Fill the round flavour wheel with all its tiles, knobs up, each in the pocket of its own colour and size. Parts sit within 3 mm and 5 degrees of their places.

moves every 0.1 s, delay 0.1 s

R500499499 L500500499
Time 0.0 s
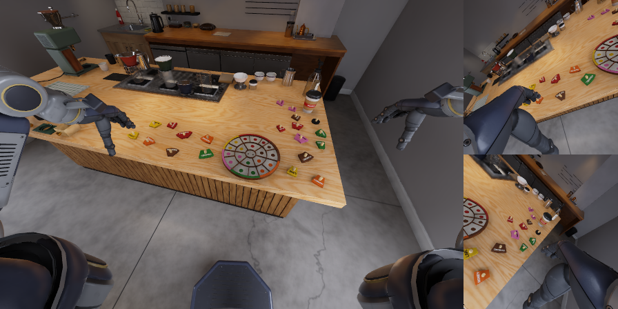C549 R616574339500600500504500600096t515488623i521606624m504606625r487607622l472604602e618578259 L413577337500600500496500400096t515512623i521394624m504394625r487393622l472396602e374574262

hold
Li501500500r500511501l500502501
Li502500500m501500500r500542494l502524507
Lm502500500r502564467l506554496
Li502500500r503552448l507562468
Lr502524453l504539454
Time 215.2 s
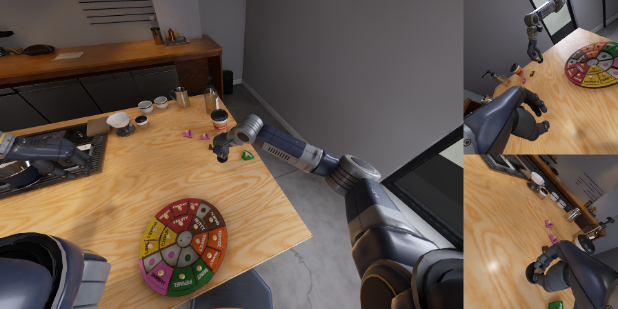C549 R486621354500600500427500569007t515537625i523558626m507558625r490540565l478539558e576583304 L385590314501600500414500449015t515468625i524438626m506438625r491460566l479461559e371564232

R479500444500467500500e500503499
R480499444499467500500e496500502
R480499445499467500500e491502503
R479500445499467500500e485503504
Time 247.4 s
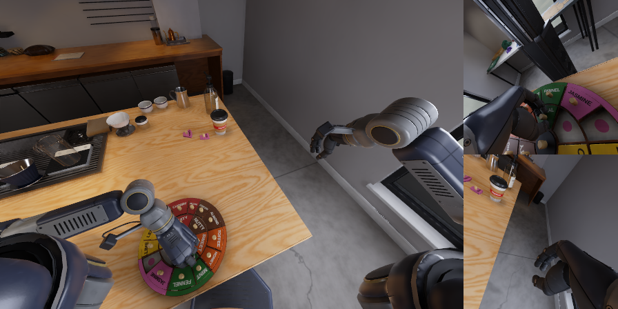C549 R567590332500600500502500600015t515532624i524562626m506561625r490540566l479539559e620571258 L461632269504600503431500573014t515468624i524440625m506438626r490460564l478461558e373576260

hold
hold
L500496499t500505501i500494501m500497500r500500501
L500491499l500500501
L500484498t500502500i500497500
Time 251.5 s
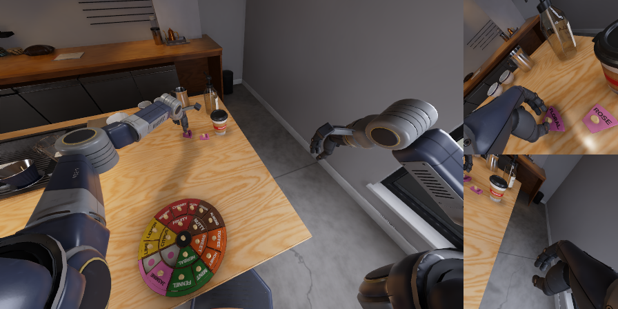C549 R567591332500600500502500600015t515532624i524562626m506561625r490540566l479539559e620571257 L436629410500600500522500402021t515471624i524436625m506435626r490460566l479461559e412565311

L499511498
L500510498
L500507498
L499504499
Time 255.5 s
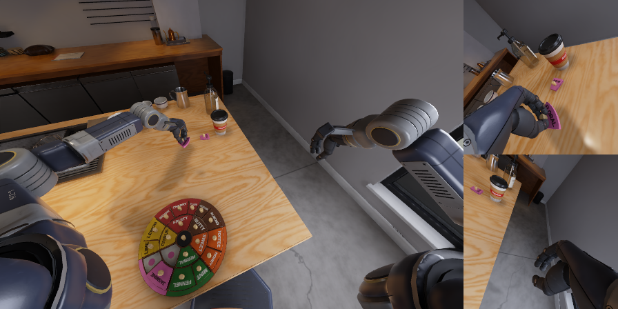C549 R567590332500600500502500600015t515532624i524562626m506561625r490540566l479539559e620571258 L439622379500600501467501406006t515465625i524444625m506444625r490460565l479461558e387562292

L507499438499530499500e479511462
L507499437499531499500e483512463
L507500437499531500500e487513465
L507500438499530500500e490510468
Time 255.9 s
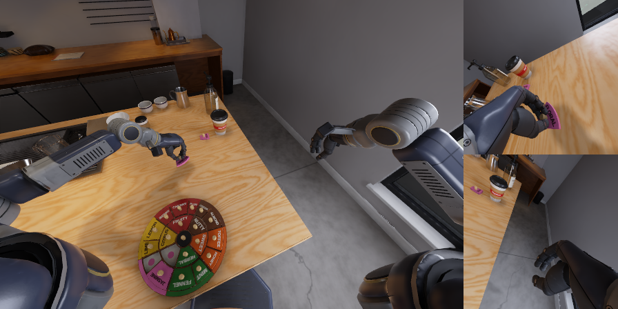C549 R567590332500600500502500600015t515532624i524562626m506561625r490540566l479539559e620571258 L442621351500600501428500430006t515465625i524444625m506444625r490460565l479461558e376566274

L507500438499530500500e492509469
L508500437499530500500e494508471
L508500437499530499500e496507473
L507500438499531500500e497505476
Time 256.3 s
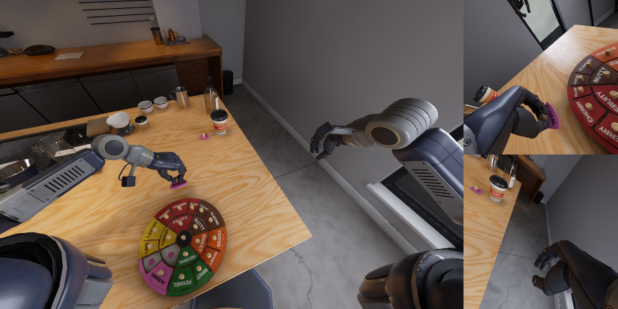C549 R567590332500600500502500600015t515532624i524562626m506561625r490540566l479539559e620571258 L445621324500600501405500469006t515465625i524444625m506444625r490460565l479461558e372571259

L507500438499531500500e498503479
L506500437499530500500e499501480
L506502437498530500500e499500483
L507503438498530500500e499498487
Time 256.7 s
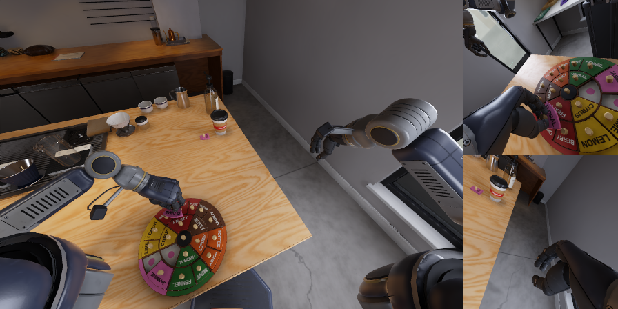C549 R567590332500600500502500600015t515532624i524562626m506561625r490540566l479539559e620571258 L448622297500600501401500514006t515465625i524444625m506444625r490460565l479461558e371572248

L506504442499530500500e500498492
L505506449499529500500e500499499
L503506464499522500500
L502504480499513500500
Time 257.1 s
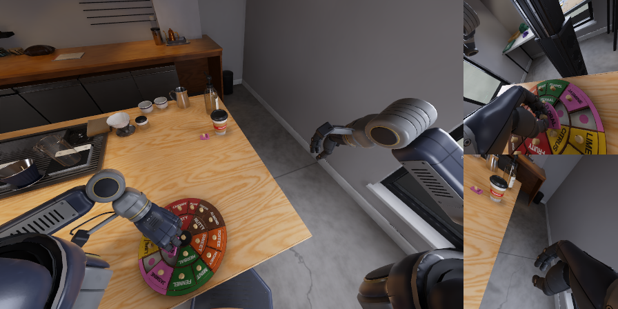C549 R567590332500600500502500600015t515532624i524562626m506561625r490540566l479539559e620571258 L450624274500600500416500555006t515465625i524444625m506444625r490460565l479461558e371572244

L501501491499506500500
L500500496
hold
hold
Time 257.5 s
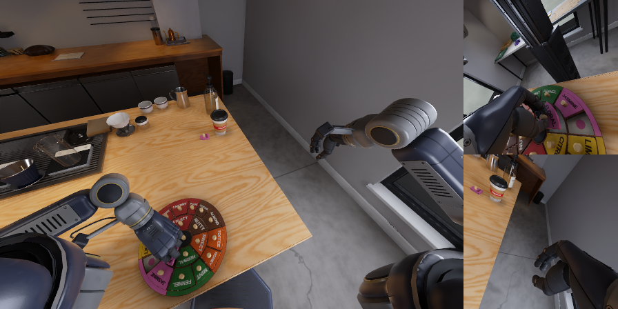C549 R567590332500600500502500600015t515532624i524562626m506561625r490540566l479539559e620571258 L450625270500600500421500562006t515465625i524444625m506444625r490460565l479461558e371572244

hold
L499501500
L498504500
L498507500
L499509500
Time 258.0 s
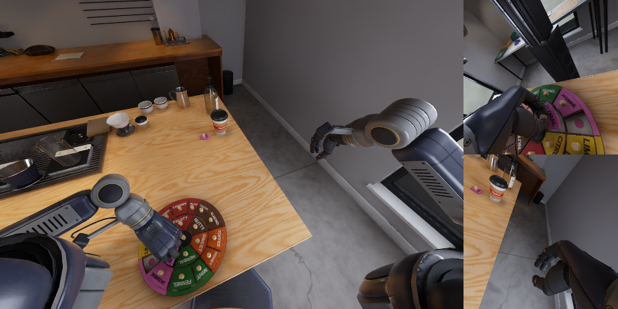C549 R567590332500600500502500600015t515532624i524562626m506561625r490540566l479539559e620571258 L450626271500600500421500561006t515465625i524444625m506444625r490460565l479461558e371572244

L500510499
L500509499
L500508499
L499507499
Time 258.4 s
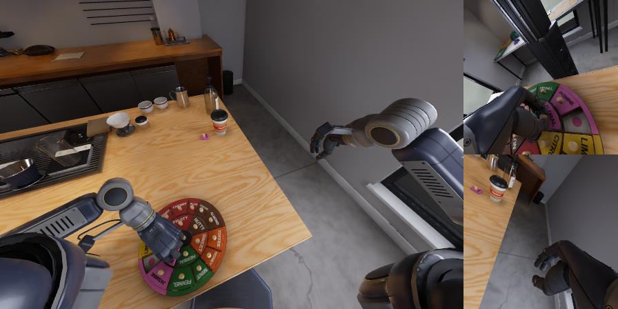C549 R567590332500600500502500600015t515532624i524562626m506561625r490540566l479539559e620571258 L450630271500600500421500561006t515465625i524444625m506444625r490460565l479461558e371574244

L500505499
L500504499
L500503499
L500502499
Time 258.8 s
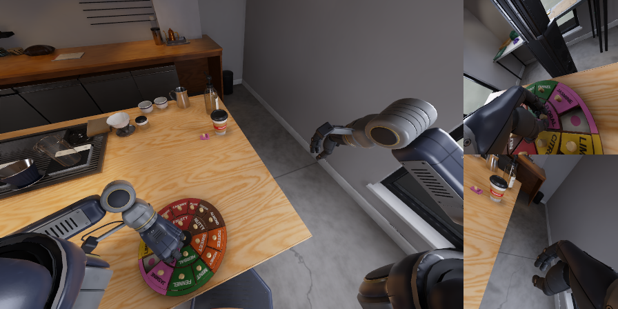C549 R567590332500600500502500600015t515532624i524562626m506561625r490540566l479539559e620571258 L450633271500600500421501562006t515465625i524444625m506444625r490460565l479461558e372575243

L500502499
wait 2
Lt500498500m500501500
Lt499500500i500501500m500501500
Lt500502500i500498500m500498500
Lt500503500i500497500m500497500
Lt500505500i500495500m500495500
hold
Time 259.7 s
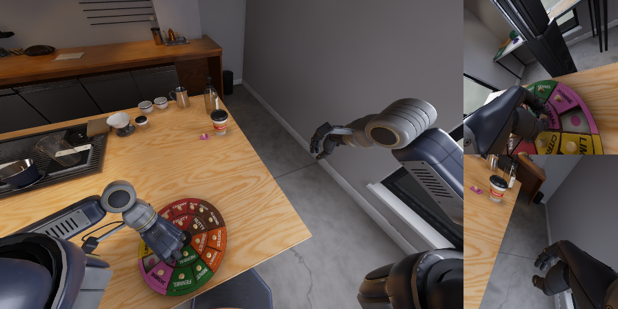C549 R567590332500600500502500600015t515532624i524562626m506561625r490540566l479539559e620571258 L450633271500600500421500561008t515465625i524443625m506443626r490460565l479461558e372575244

Lt500505500m500497500
Lt500505501m500498500
Lt500505501m500498500
Lt500505501
Lt500505501m500499500
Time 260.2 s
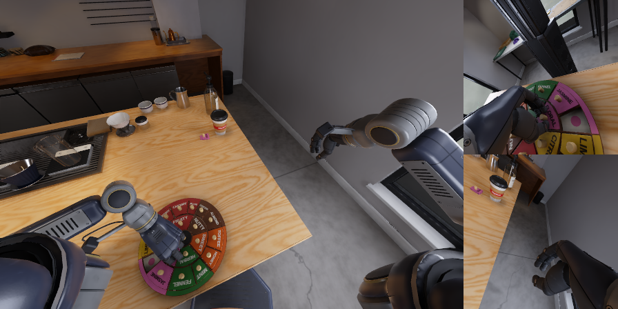C549 R567590332500600500502500600015t515532624i524562626m506561625r490540566l479539559e620571258 L450633271500600500421500561015t515468624i524439625m506438625r490460565l479461558e372575244

Lt500505501m500501500
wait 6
Lt501504501
hold
hold
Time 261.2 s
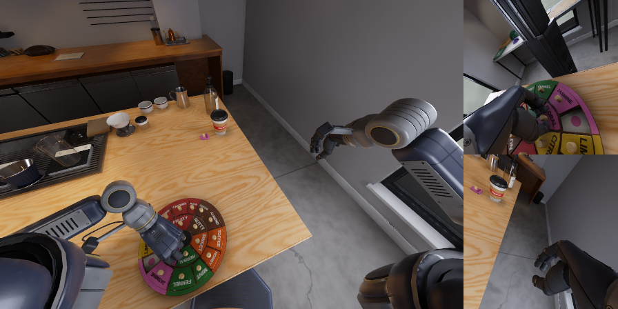C549 R567590332500600500502500600015t515532624i524562626m506561625r490540566l479539559e620571258 L450633271500600500421500561016t515470625i524439625m506439625r490460565l479461558e371575244

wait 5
Lt501503501
hold
hold
hold
L498495500t501503500
L498486500
L500473499t499498499m500499500
L500463498t499496499r500500501l500500501e497484505
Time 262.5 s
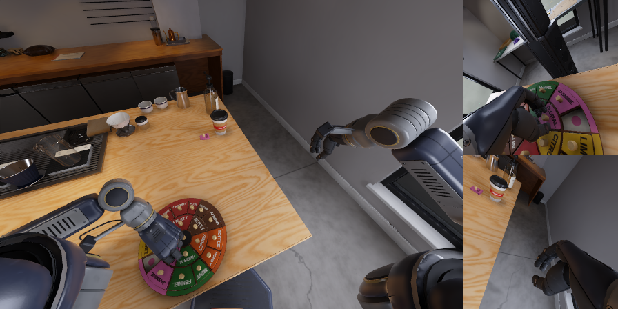C549 R567590332500600500502500600015t515532624i524562626m506561625r490540566l479539559e620571258 L450630271500600500421500561019t516473625i524439625m506439625r490460565l479461558e371574243

L500460500500496500500t499496499e495480500
L499460503500489500500e497482492
L497460509500479500500t500498500e499483482
L495460515500471500500e500480475
